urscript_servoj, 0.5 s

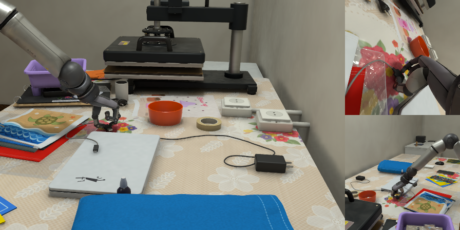R joints 153 35 -27 97 31 -11 -69, 488 -445 9, 1 -7 -100, 99 -10 1, 8, tips 15 24 91, 15 51 92, 5 38 53, -8 35 48. Torso joints 578. Camera 5 -1340 430, 59 72 -35, 78 -63 2
servoj([2.6735, 0.6077, -0.4696, 1.6952, 0.5355, -0.1946, -1.2104])
rq_move(231)
set_thumb([0.015, 0.024, 0.091])
set_index([0.015, 0.051, 0.092])
set_middle([0.005, 0.038, 0.053])
set_ring([-0.008, 0.035, 0.048])
set_torso([0.578])

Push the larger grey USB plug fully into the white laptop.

servoj([2.4890, 0.4219, -0.5282, 1.5828, 0.7462, -0.1935, -0.9897])
rq_move(255)
set_thumb([0.016, 0.036, 0.085])
set_index([0.017, 0.038, 0.085])
set_ring([-0.009, 0.036, 0.046])
